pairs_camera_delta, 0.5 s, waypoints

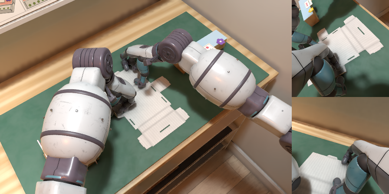R -55 -81 966, -27 66 70, -59 -69 42, 33, tips 30 18 133, 25 89 135, 9 54 93. L -104 54 864, -30 71 64, -73 26 -63, 9, tips 24 -34 133, 27 -74 135, 9 -54 85. Base. Camera 1579, -2 -54 -84

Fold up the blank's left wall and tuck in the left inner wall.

R: position x=+0 y=+8 z=+8 rotation rx=+0.0 ry=+0.4 rz=-0.3 grip=+4 thumb thumb_x=+0 thumb_y=-4 thumb_z=+0 index index_x=-1 index_y=+2 index_z=+2 middle middle_x=+0 middle_y=+0 middle_z=+0 | L: position x=+0 y=-1 z=+2 rotation rx=-0.1 ry=+0.1 rz=+0.0 grip=+1 thumb thumb_x=+0 thumb_y=-1 thumb_z=+0 index index_x=-1 index_y=-3 index_z=+1 middle middle_x=+0 middle_y=+0 middle_z=+8 | base forward=+0 left=+0 turn_left=+0.0
